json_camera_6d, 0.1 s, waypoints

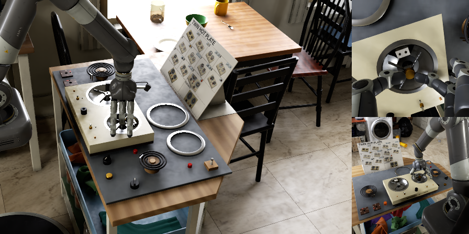R -205 8 1813, -8 87 49, 6 50 -87, 16, tips 0 -21 157, 30 96 176, 0 18 160, -30 95 176. Base. Camera 2050, 8 -80 -59
{"arm": {"position": [-0.205, 0.008, 1.813], "rotation": [0.995, 0.036, 0.093, 0.063, 0.495, -0.866], "gripper": 0.016, "thumb": [0.000, -0.021, 0.157], "index": [0.030, 0.096, 0.176], "middle": [0.000, 0.018, 0.160], "ring": [-0.030, 0.095, 0.176]}, "base": [0.000, 0.000, 0.000]}

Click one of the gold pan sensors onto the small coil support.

{"arm": {"position": [-0.205, 0.005, 1.810], "rotation": [0.995, 0.028, 0.099, 0.072, 0.500, -0.863], "gripper": 0.001, "thumb": [0.000, -0.010, 0.152], "index": [0.030, 0.095, 0.176], "middle": [0.000, -0.003, 0.149], "ring": [-0.030, 0.096, 0.175]}, "base": [0.000, 0.000, 0.000]}
